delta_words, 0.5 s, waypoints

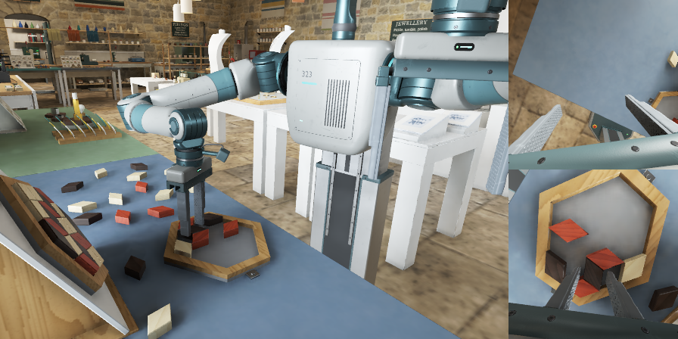R -147 418 761, 0 100 0, -39 0 -92, 53. L 227 143 400, 0 100 0, -95 0 31, 128. Base. Camera 458, 1 33 94, 100 -2 0

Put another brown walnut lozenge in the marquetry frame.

R left 2 up 10 away 3 tipaway 0 L right 0 tipaway 0 B500500500
